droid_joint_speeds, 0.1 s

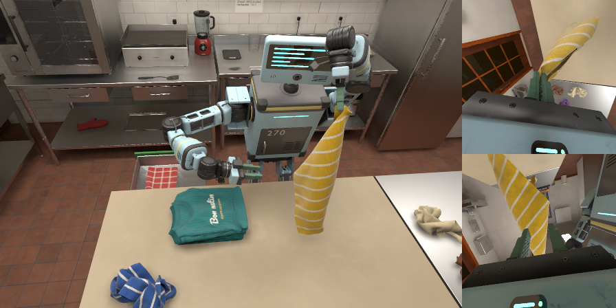R joints 100 72 -84 105 163 -60 -80, 431 -214 1194, -2 98 -21, -100 -2 0, 37. L joints 155 -3 -80 41 -84 111 -71, 471 21 1518, 52 3 -85, -77 46 -45, 3. Torso joints 489. Base. Camera 1210 -435 2004, -74 10 -67, 11 99 3

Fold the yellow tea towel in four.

[0.00, 0.00, 0.00, 0.00, 0.00, 0.00, 0.00, 0.67, -0.03, 0.00, -0.01, 0.00, 0.01, -0.02, 0.49, 0.96, 0.000, 0.000, 0.000, 0.00]
